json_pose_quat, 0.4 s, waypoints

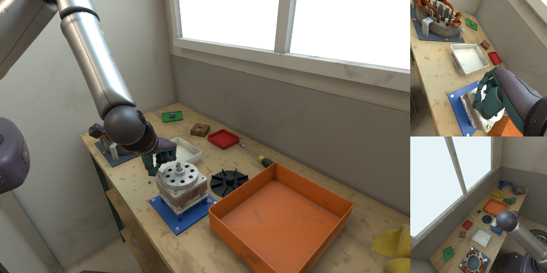R 420 -160 949, 0 0 -100, 81 59 0, 0, tips 17 35 106, 19 56 107, 6 44 64, -10 42 57, -22 41 52. Base. Camera 221 -652 1360, 51 69 -51, 78 -62 -5
{"arm": {"position": [0.420, -0.160, 0.949], "rotation": [0.003, -0.452, -0.892, 0.000], "gripper": 0.000, "thumb": [0.017, 0.035, 0.106], "index": [0.019, 0.056, 0.107], "middle": [0.006, 0.044, 0.064], "ring": [-0.010, 0.042, 0.057], "little": [-0.022, 0.041, 0.052]}, "base": [0.000, 0.000, 0.000]}

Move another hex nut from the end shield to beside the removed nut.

{"arm": {"position": [0.415, -0.118, 0.961], "rotation": [0.002, -0.745, -0.668, 0.000], "thumb": [0.018, 0.038, 0.104], "index": [0.020, 0.053, 0.106], "ring": [-0.010, 0.041, 0.058], "little": [-0.021, 0.040, 0.053]}}
